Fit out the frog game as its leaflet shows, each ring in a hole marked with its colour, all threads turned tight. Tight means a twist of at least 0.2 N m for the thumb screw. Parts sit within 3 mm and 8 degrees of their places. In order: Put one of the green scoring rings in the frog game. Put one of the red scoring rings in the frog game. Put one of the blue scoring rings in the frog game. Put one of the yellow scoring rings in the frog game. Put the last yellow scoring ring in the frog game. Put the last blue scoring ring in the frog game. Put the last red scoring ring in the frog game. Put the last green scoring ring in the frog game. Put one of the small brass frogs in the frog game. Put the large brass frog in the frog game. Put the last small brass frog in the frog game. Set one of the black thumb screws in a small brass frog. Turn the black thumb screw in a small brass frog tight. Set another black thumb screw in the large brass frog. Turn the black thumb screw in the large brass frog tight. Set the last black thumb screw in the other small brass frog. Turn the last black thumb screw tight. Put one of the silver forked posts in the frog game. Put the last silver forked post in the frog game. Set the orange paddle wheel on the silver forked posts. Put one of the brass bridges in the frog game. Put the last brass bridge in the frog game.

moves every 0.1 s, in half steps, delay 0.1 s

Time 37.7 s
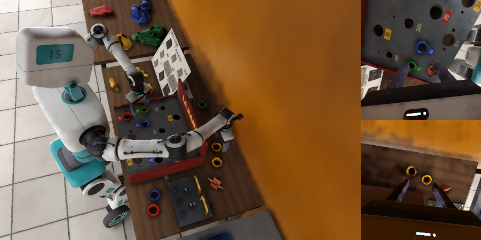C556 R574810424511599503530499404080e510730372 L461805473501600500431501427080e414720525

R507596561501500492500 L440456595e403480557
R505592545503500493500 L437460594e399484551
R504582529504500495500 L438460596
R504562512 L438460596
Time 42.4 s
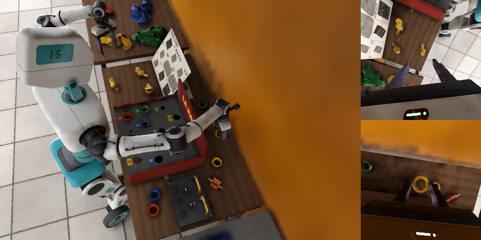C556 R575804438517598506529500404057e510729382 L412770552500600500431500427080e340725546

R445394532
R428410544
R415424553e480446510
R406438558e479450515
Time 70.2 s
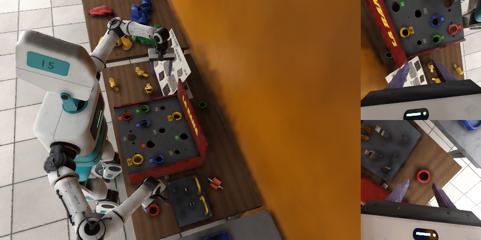C556 R486831345499600501432500427080e441734293 L491770506500600500401500487080e432725547

R500542493499500498500
R501522502
hold
hold
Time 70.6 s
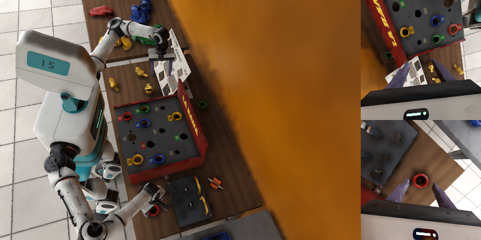C556 R486839343500600500432500427080e441738292 L491770506500600500401500487080e432725547

hold
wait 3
R500516500
R501532502
R501534502
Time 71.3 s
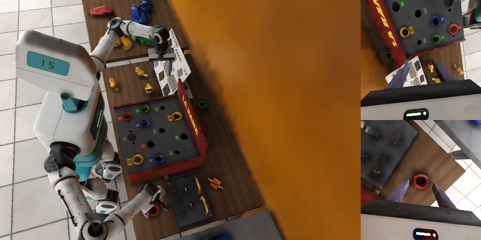C556 R486842343500600500432500427080e442739293 L491770506500600500401500487080e432725547

R502526499
R500514500
hold
hold
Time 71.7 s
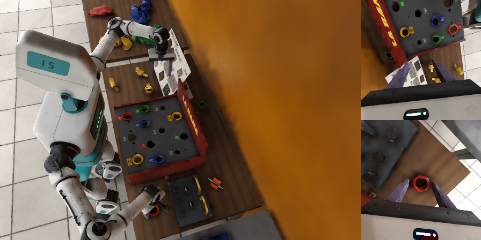C556 R486846343500600500432500427080e443741294 L491770506500600500401500487080e432725547

R500500500500500500460
R500500500500500500460
R500500500500500500460
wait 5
R500500500500500500460
R500500500500500500490
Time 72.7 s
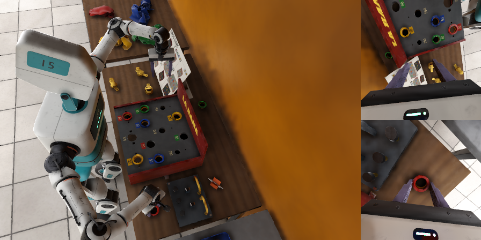C556 R486846343500600500432500427057e443741294 L491770506500600500401500487080e432725547

R500500500500500500490
R500500500500500500490
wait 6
R500478500
R500450503
R499422516e488466494
R496406532e497456502
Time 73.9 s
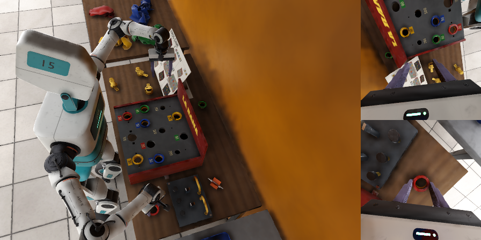C556 R486841343500600500432500427057e442739293 L491770506500600500401500487080e432725547

R495408555
R492420575
R492436595
R491450610
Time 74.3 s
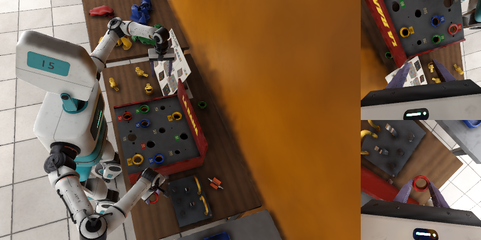C556 R485822354500600500432500427057e444731296 L491770506500600500401500487080e432726547

R489462619e565470574
R489470621e565470587
R489472621e558476591
R487472623e551480599
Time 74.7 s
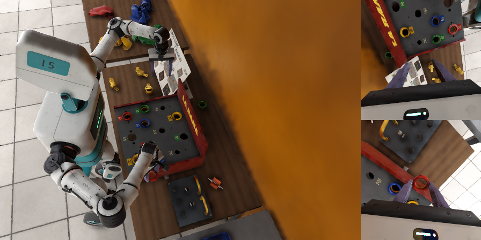C556 R483812383500600499432499427057e462723318 L491770506500600500401500487080e432725547

R489474621e544484602
R489476621e535486603
R486486618
R489500611
